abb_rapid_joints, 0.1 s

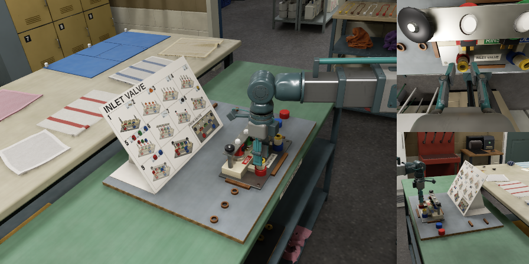R joints -19 89 60 60 0 -89 19, 600 186 87, 0 0 -100, -1 -100 0, 33. Torso joints 632. Camera 289 939 709, 48 -69 -54, -85 -52 -9
MoveAbsJ [-18.7,89.3,60.3,60.3,0.0,-89.3,19.3], vmax, fine, tool0;
g_MoveTo 33.0;
Set_torso [631.6];

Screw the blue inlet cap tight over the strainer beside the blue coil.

MoveAbsJ [-17.4,92.3,60.3,60.3,0.0,-92.4,14.0], vmax, fine, tool0;
g_MoveTo 49.0;
